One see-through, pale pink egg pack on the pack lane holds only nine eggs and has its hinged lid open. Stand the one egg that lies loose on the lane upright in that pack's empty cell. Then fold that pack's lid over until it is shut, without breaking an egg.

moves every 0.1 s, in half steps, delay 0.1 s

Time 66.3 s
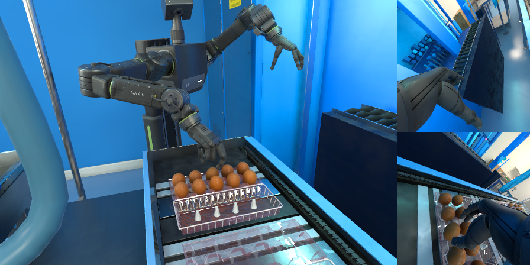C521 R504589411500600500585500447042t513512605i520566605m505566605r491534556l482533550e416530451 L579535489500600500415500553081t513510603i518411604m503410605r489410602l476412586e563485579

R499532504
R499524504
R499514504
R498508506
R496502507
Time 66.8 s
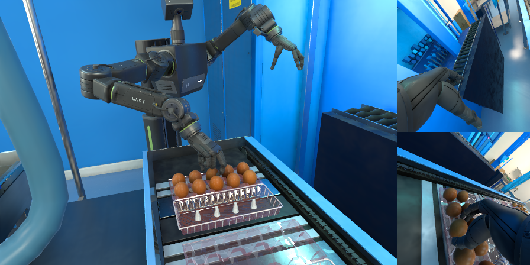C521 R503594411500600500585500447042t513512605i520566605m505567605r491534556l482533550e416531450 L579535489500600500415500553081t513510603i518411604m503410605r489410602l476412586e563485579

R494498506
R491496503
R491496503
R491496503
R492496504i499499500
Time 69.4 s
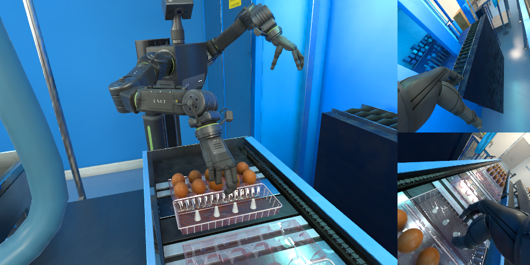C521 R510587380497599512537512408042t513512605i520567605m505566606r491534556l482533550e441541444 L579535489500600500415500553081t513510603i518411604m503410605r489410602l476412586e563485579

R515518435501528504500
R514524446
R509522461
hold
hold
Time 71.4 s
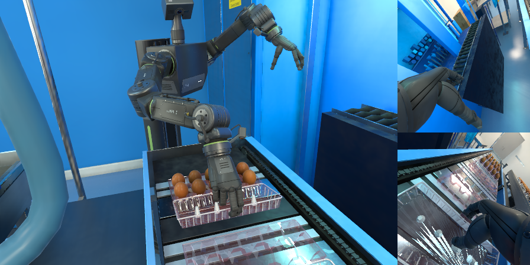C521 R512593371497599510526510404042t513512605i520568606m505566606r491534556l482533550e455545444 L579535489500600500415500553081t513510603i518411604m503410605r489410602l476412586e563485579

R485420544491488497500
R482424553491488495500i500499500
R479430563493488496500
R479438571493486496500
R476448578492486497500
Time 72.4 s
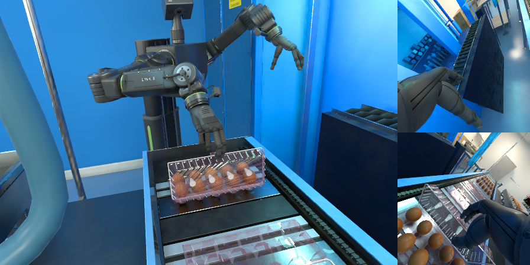C521 R505571397501600496543495410042t513512605i520567606m505567605r491534556l482533550e425534447 L579535489500600500415500553081t513510603i518411604m503410605r489410602l476412586e563485579

R474522590493492496500
R475532587495494496500
R477542581495498496500
R482546572495498496500
R484546560495500496500
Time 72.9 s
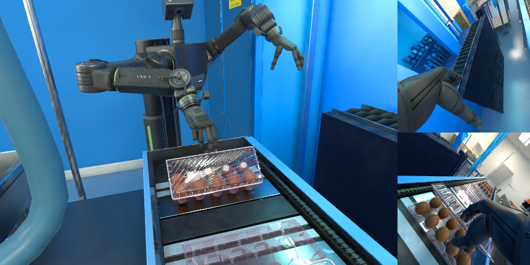C521 R501576414504599490547489412041t513512605i520566606m505566605r491534556l482533550e413527452 L579535489500600500415500553081t513510603i518411604m503410605r489410602l476412586e563485579

R489538545497500497500
R496500513497500497500
R504460480
R513444454504500501500
R515456442509500505500
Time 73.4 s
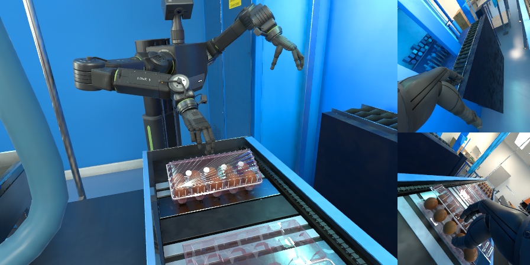C521 R500578417506599487546486413041t513512605i520566606m505566606r491534556l482533550e411525453 L579535489500600500415500553081t513510603i518411604m503410605r489410602l476412586e563485578

R515484444513500506500
R513510456511498506500
R506532483509500505500
R499544510505500504500
R492552531
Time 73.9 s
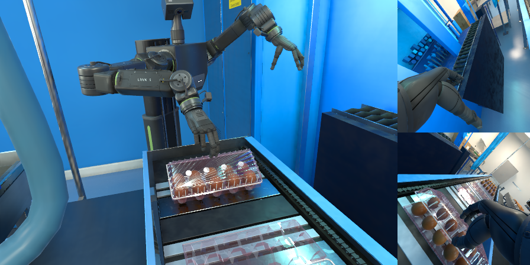C521 R502578408502600495547495412041t513512605i520566606m505566606r491534556l482533550e416529451 L579535489500600500415500553081t513510603i518411604m503410605r489410602l476412586e563485579

R488554542
R488550542
R490542537
R494532525
R497524516
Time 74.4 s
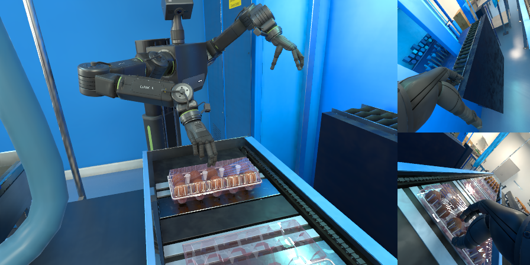C521 R500588416502600495547495412042t513512605i520567606m505567605r491534556l482533550e415529451 L579535489500600500415500553081t513510603i518411604m503410605r489410602l476412586e563485579

R497522508
R499520504
R499522504
hold
hold
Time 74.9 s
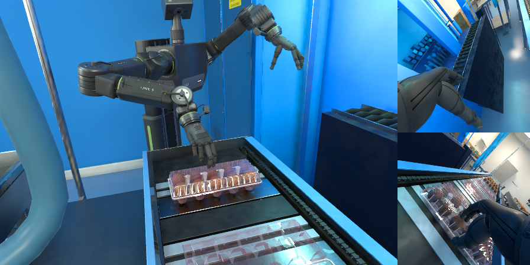C521 R500589416503600494547493412042t513512605i520567605m505567605r491534556l482533550e415529451 L579535490500600500415500553081t513510603i518411604m503410605r489410602l476412586e563485578

hold
R499500502t500494500i500506500m501505501
R499478502t500488500i500513500m501513501
R501452498t500487500i500518499m501517500
R502426494i500511500
R503408491498500499500i500503500m500503500 L497496508
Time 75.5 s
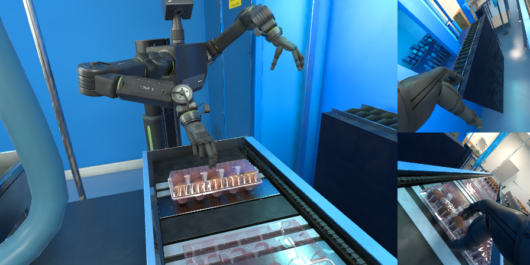C521 R500587416502600495547495412064t513503605i520579605m506579606r491534556l482533550e414528451 L579535489500600500415500553081t513510603i518411604m503410605r489410602l476412586e563486578

R503402486t500498500i500498501
R503416484496500499500i500497500m499497500
R503436486
R503460492
hold
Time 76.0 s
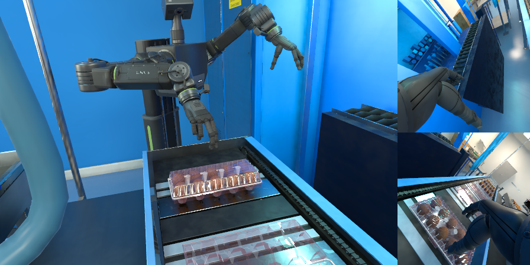C521 R501569413503600494547493412070t513498605i520580605m505581605r491534556l482533550e414526452 L579535489500600500415500553081t513510603i518411604m503410605r489410602l476412586e563485579

hold
hold
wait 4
R500500500
hold
hold
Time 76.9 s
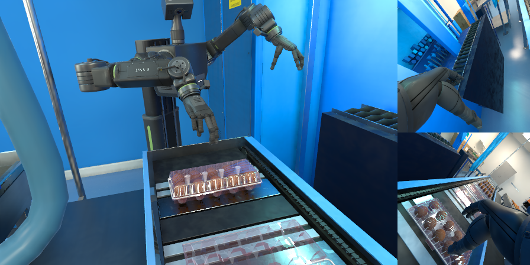C521 R501568412503600494547493412070t513498605i520580605m505581605r491534556l482533550e414526451 L579535489500600500415500553081t513510603i518411604m503410605r489410602l476412586e563485579

hold
hold
hold
hold
hold
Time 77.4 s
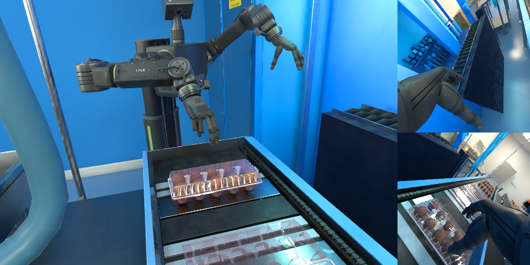C521 R501568412503600494547493412070t513498605i520580605m505581605r491534556l482533550e414526451 L579535489500600500415500553081t513510603i518411604m503410605r489410602l476412586e563485579

hold
hold
hold
hold
hold
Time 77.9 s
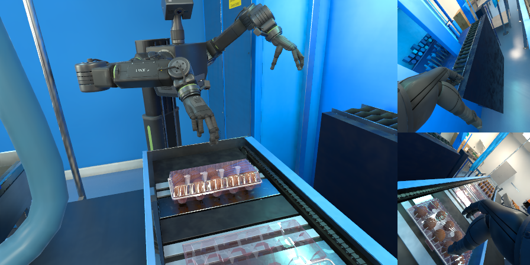C521 R501568412503600494547493412070t513498605i520580605m505581605r491534556l482533550e414526451 L579535489500600500415500553081t513510603i518411604m503410605r489410602l476412586e563485579

done
